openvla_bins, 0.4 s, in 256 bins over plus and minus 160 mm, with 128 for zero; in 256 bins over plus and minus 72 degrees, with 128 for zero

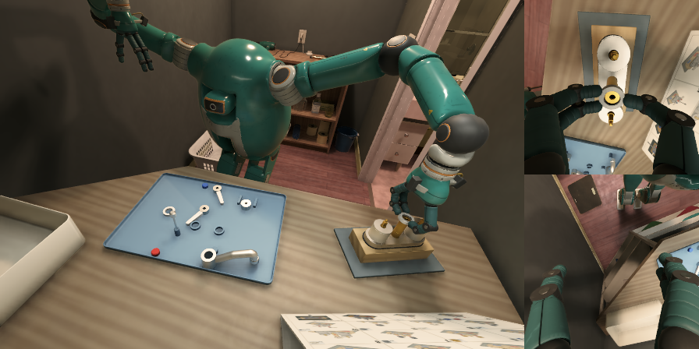R -442 -387 806, -6 78 62, 83 38 -40, 126, tips 0 -75 146, 12 74 147, -12 74 147. L 346 110 568, -5 78 62, 10 63 -77, 26, tips 0 23 130, 12 -20 131, -12 -19 130. Base. Camera 545, 7 -78 -63

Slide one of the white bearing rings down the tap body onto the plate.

128 128 128 128 128 128 255 128 128 128 128 128 128 128 128 128 127 137 135 128 128 128 22 128 128 128 128 128 128 128 128 128 128 128 128
